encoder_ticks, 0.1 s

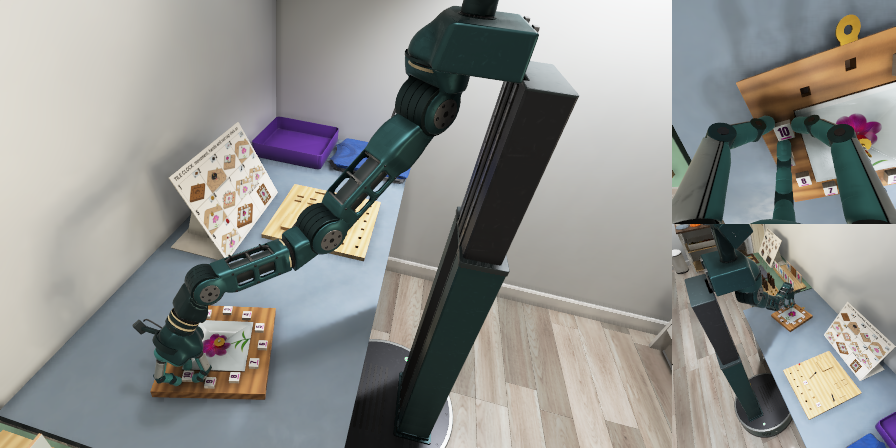R joints -44 38 48 10 -47 164, 475 405 42, 0 0 -100, -56 -83 0, 25, tips 0 -22 153, 17 10 152, -18 10 153. Torso joints 718. Base. Camera 118 841 857, 12 -79 -60, -97 -21 9
1544,2478,2599,2164,1509,3916,25,0,-22,153,17,10,152,-18,10,153,718,0,0,2048

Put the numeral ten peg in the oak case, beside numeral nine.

1544,2477,2606,2163,1504,3917,29,0,-24,153,19,11,152,-20,12,152,718,0,0,2048
